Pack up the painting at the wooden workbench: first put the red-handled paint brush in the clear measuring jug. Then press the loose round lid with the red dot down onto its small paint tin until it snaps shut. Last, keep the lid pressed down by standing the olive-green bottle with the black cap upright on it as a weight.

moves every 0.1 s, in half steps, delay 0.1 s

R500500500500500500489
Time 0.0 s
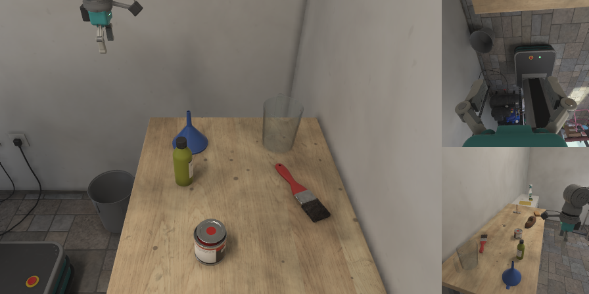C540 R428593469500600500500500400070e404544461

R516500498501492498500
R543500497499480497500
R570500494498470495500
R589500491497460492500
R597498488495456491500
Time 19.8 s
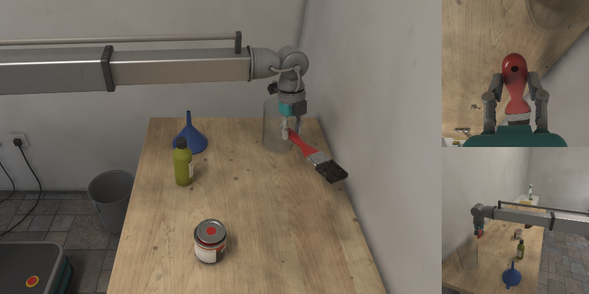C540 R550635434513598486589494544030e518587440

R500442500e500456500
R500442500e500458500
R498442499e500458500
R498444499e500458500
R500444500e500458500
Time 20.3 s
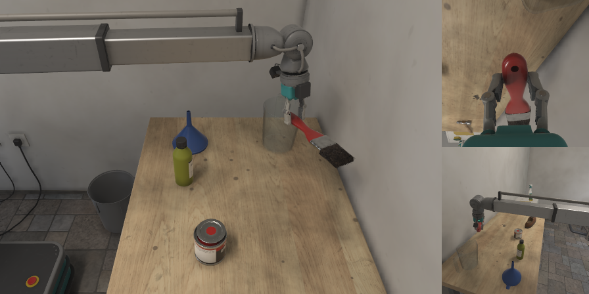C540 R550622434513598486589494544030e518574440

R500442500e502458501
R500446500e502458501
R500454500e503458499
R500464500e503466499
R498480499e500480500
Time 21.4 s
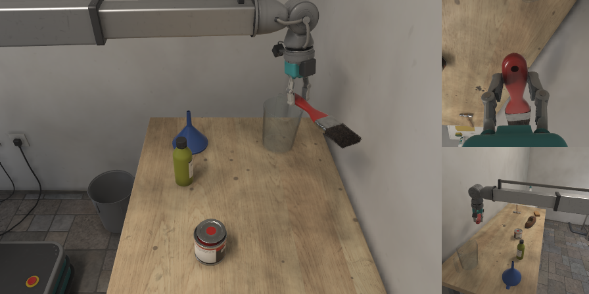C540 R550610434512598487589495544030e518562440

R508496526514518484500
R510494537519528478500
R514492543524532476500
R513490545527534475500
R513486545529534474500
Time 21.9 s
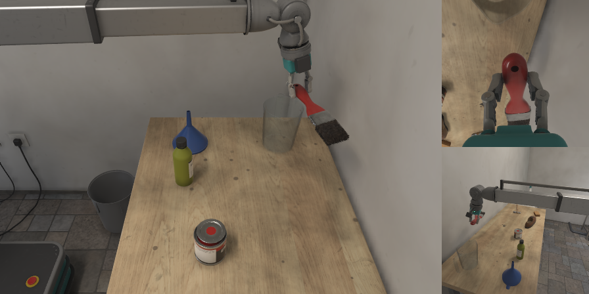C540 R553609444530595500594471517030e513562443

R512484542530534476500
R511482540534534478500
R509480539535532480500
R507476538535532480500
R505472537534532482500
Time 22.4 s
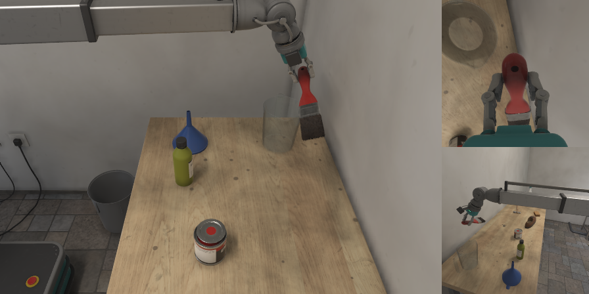C540 R557603456551585516585454474030e506562446

R504472535536532483500
R505470533540530485500
R503470532541530487500
R502468529540528489500
R501466527540528489500
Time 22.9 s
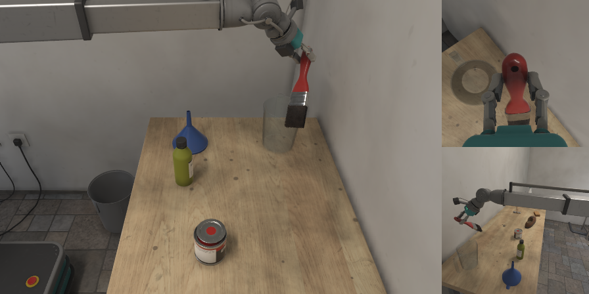C540 R558596465568569527565461435030e499562449

R501464522541528487500
R497464521542526488500
R496464520543524491500
R496464518543524493500
R496470514534520493500
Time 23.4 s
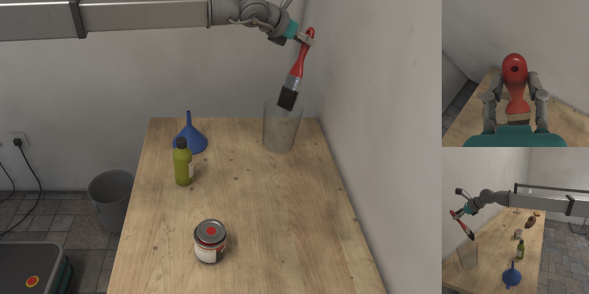C540 R557586471581549532543489410030e492562452

R496478509524512495500
R498486504514506498500
R500494500
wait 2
R500502500
R500510500e500510500
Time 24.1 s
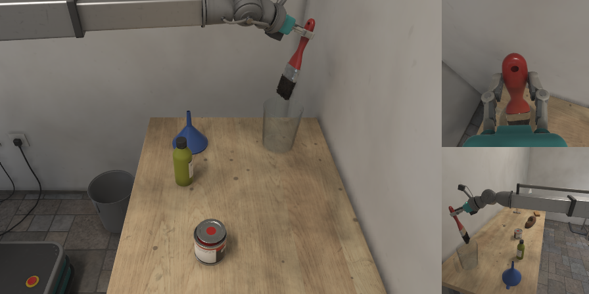C540 R557583472584543533537498407030e491562453

R498522499e500522500
R498534499e498534499
R500544500e502540501
R500554500e504544502
R500554500e504544502
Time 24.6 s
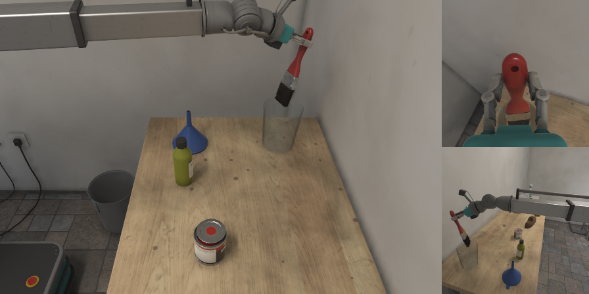C540 R557592472584544533537498407030e491572453

R500552500e502542501
R498552499e502542501
R497550501e500542500
R500546500e500542500
R500548500e502542501
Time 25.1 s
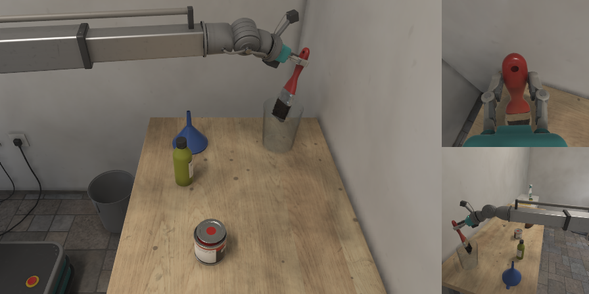C540 R557605472583545532537498407030e491584453

R500548500e500542500
R500548500e500542500
R498548499e500542500
R498548499e500542500
R500548500e500542500
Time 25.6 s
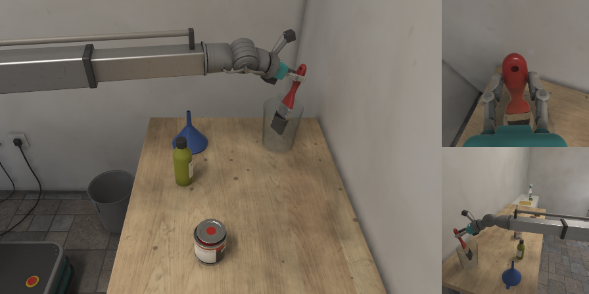C540 R557617472583545532537498407030e491597453

R500548500e502542501
R500542500e498542499
R498530499e498536499
R498516499e498520499
hold
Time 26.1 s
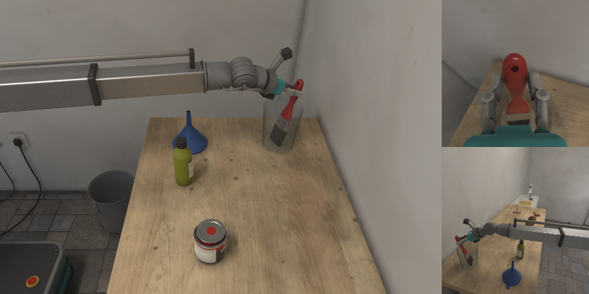C540 R557628472584543533537498407030e491607453

hold
R500502500499500502528
hold
hold
hold
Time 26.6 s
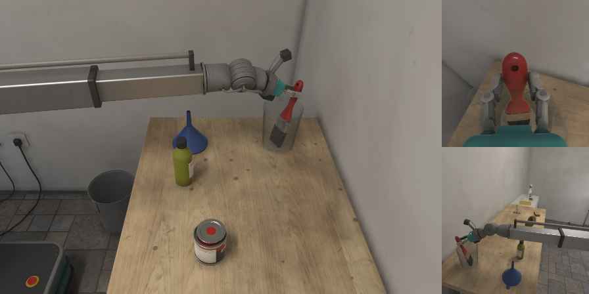C540 R557628472584543533537498407036e491607453

hold
hold
hold
hold
hold
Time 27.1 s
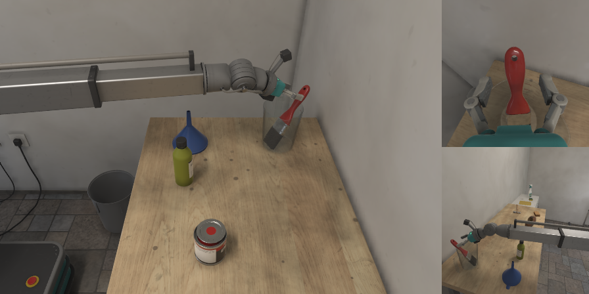C540 R557628472584544533537498407058e491607453

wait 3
R500496500
R500482500e500484500
R500466500e500466500
R500452500e498458499
R500448500e498456499
R500450500e498456499
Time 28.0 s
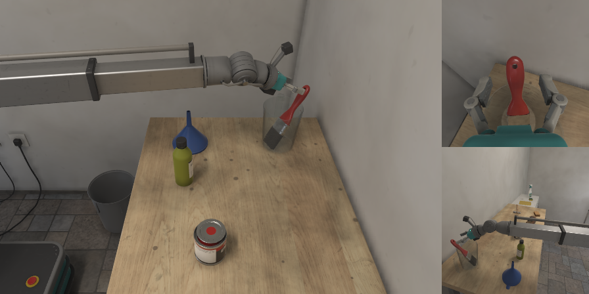C540 R557620472584543533537498407058e491598453

R498458499e500458500
R498472499e500470500
hold
hold
hold
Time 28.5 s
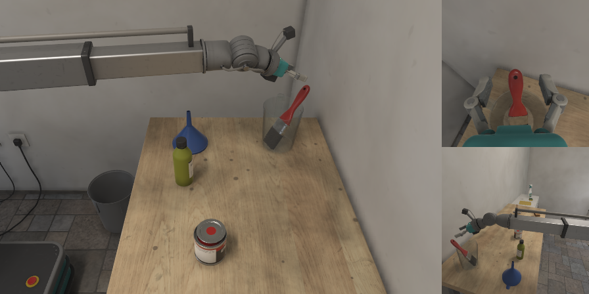C540 R557613472584544533537498407058e491591453

hold
R493512477499500508460
R482528451498502519460
R472538424497506527460
R465544412494508532460
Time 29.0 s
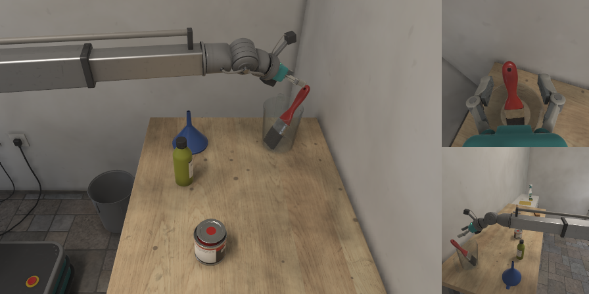C540 R554617464580552531536501407049e490591445

R461546406495508535460
R458544407495510535463
R454540407494512534500
R451536408494514532500
R447534408496516533500
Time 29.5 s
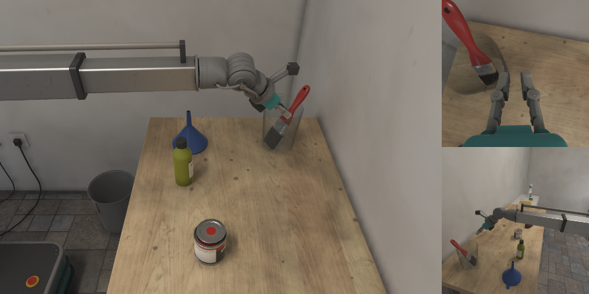C540 R543629438562576521526506404005e487591426

R445532408494516534500
R442530409494516534500
R439526410494518532500
R438522413494520532500
R435518414493520532500
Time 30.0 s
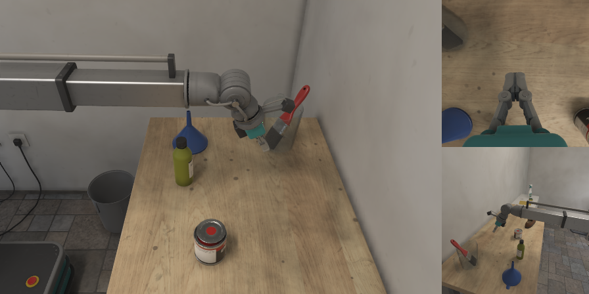C540 R527637413537592509507507401000e482591409

R433516415493520532500
R432512417493520532500
R432508422493522532500
R432506426491522529500
R443502442494518524500
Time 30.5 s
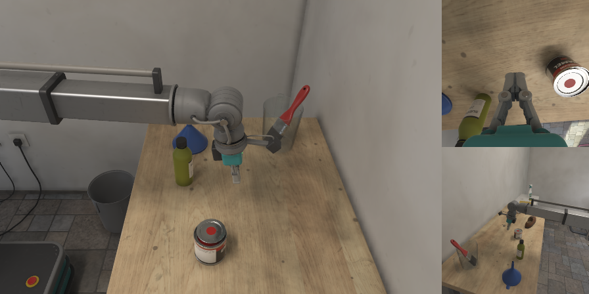C540 R508640390510600498486500401000e477591394

R461500461495512517500
R480500480496506509500
hold
hold
hold
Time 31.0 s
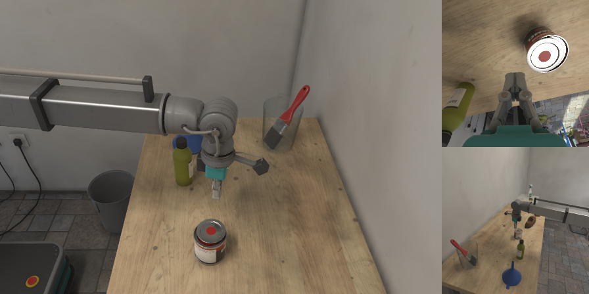C540 R500640383499600495479495402000e476591390

R502504501
R500518500e500518500
R500534500e500534500
R500548500e501542498
R500552500e501544498
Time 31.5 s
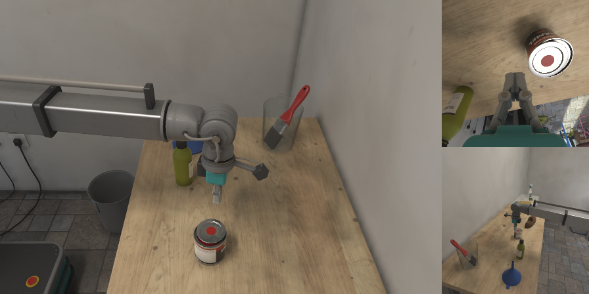C540 R500647383499600495479495402000e476598390

R500552500e501544498
R500546500e500542500
R500532500e500534500
hold
hold
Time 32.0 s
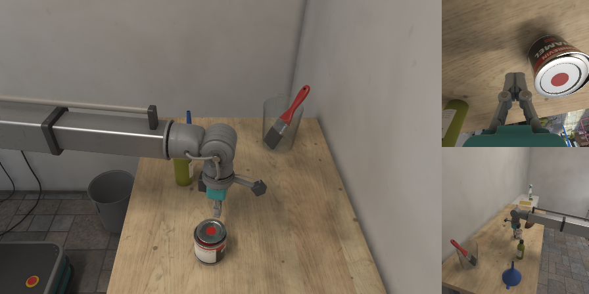C540 R501656383499600495479495402000e476607390

hold
hold
R501500494500512500500
R499500487500520500500
R497500481500514500500
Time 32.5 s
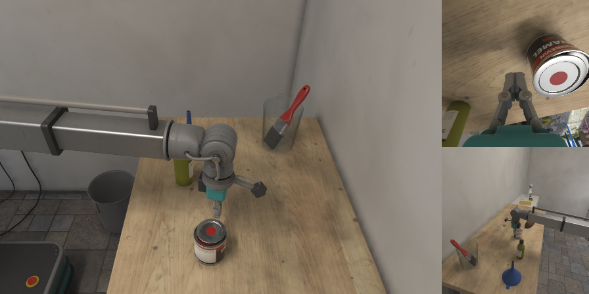C540 R501656381498600495472495404000e476607389

R495500482
R496500489
hold
R501500503
R501500507
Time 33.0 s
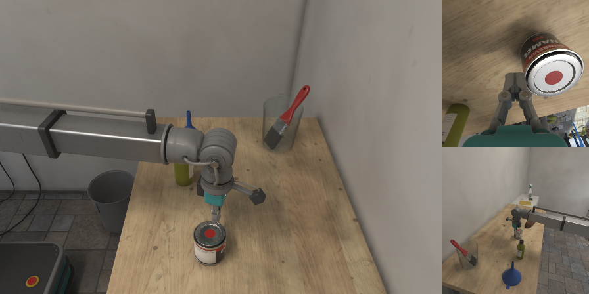C540 R500656379498600495470495405000e476607387

hold
R501500503
hold
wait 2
R500492500e501492498
R500480500e501480498
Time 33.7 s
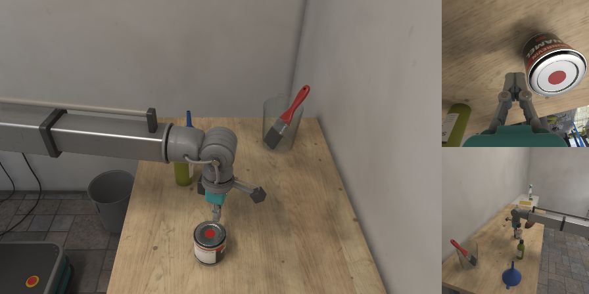C540 R500656380498600495470495405000e476607387

R498472499e499474497
R498480499e499480497
hold
hold
hold
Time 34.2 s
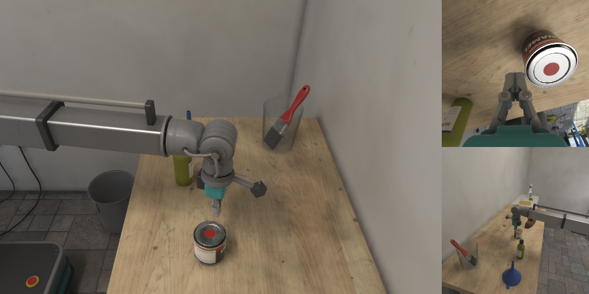C540 R500652380498600495470495405000e476603387

hold
R493500477
R487500455
R483498444
R483500449
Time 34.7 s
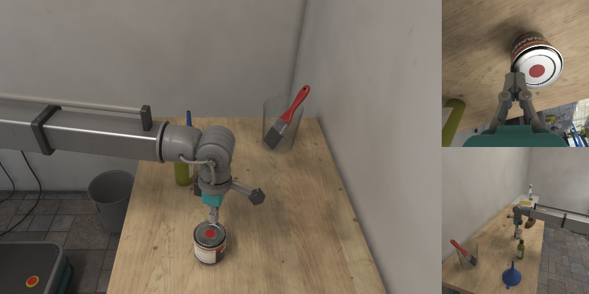C540 R498652372498600495470495405000e473603380

R490500469
hold
hold
hold
hold
R500504500
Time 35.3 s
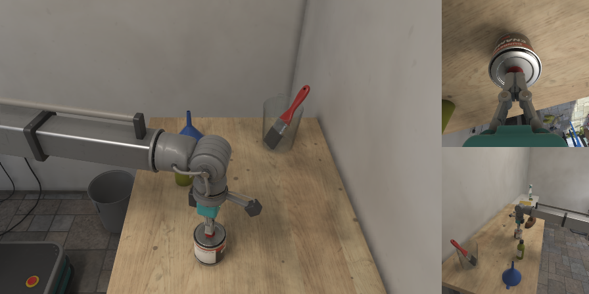C540 R496652368498600495470495405000e472603377

R500512500e500512500
R500512500e500514500
R500506500
hold
hold
hold
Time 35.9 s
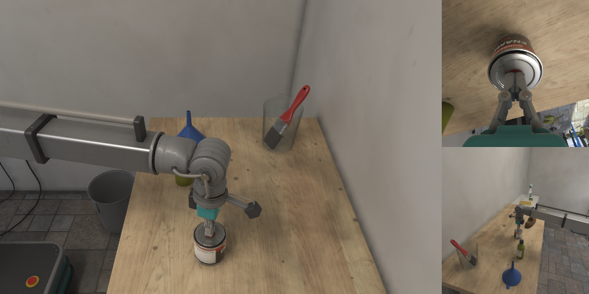C540 R496653368499600495470495405000e472605377

R500504500
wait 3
R500502500
R500492500e498488499
R500476500e498472499
R500462500e500464500
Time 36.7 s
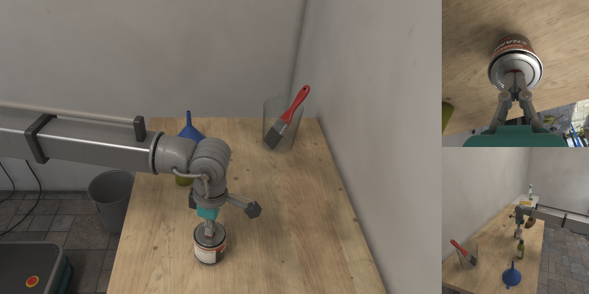C540 R497652368498600495470495405000e472602377

R497466501e500468500
R500484500e500484500
hold
hold
hold
R500490500e500492500
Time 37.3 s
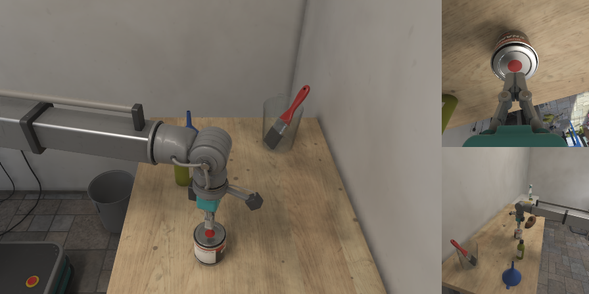C540 R496647368498600495470495405000e472598377

R500474500e500476500
R500458500e500462500
R500448500e500456500
R500444500e500456500
R500442500e500456500
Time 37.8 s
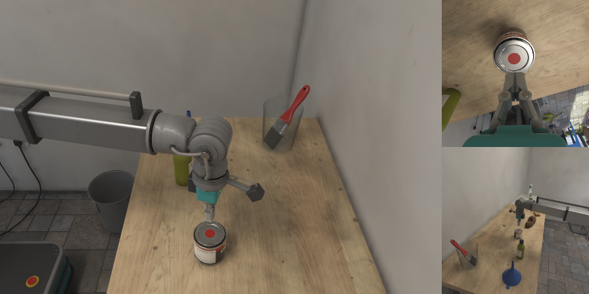C540 R497638368498600495470494405000e473588377

R499446502e500458500
R499458502e498458499
hold
hold
hold
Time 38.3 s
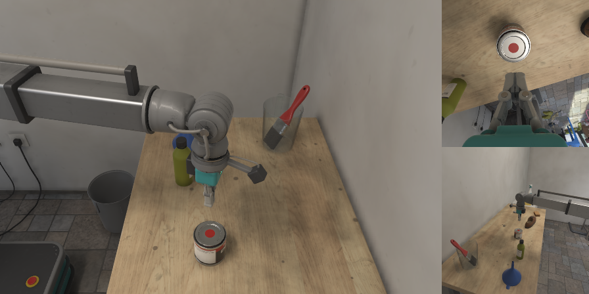C540 R496629368498600495470495405000e472580377

hold
R498498499
R498498504500500500540
R495500526502500501540
R489500554503500499540
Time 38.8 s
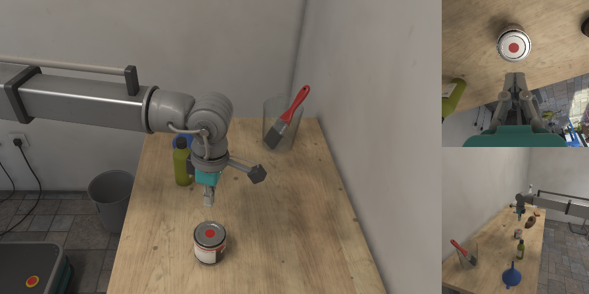C540 R496629370498600496470495405003e472580379

R481500581501502498540
R476500599501502498540
R472500603503502499538
R467500604
R466500601503500499500
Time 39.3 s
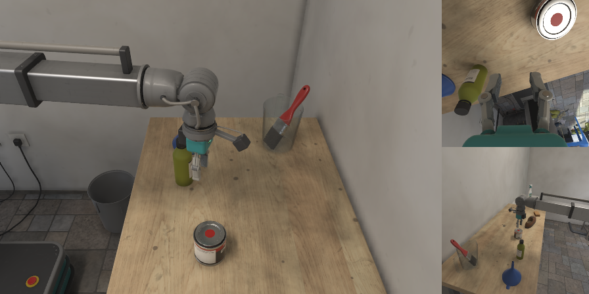C540 R489629396499600497468497405045e464580401

R464500600503500499500
R458500600504502500500
R458500595
R464500576
R474500554503500499500
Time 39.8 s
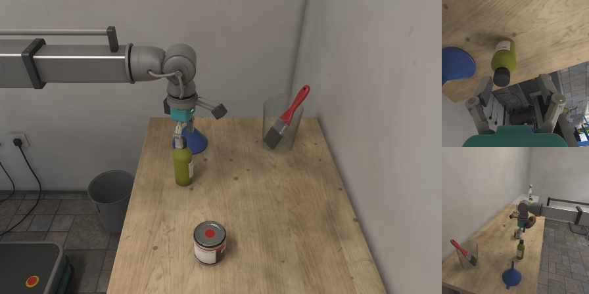C540 R479629422500600499467499405057e453580423

R486500527
hold
hold
hold
hold
